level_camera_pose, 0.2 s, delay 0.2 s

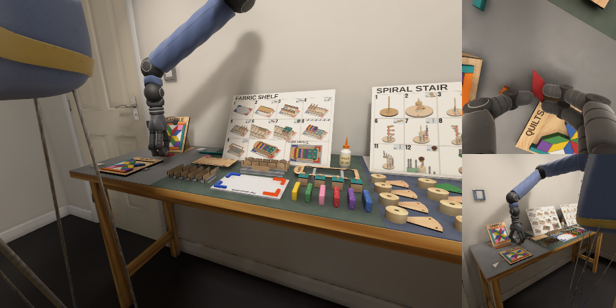R -313 225 883, 0 100 1, -5 1 -100, 13, tips 0 -21 159, 15 15 160, -15 15 160. Camera 254, -1 26 97, 100 5 0
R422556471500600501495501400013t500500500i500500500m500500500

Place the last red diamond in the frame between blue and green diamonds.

R399556458500600500529500404000t500506497i500495498m500497498
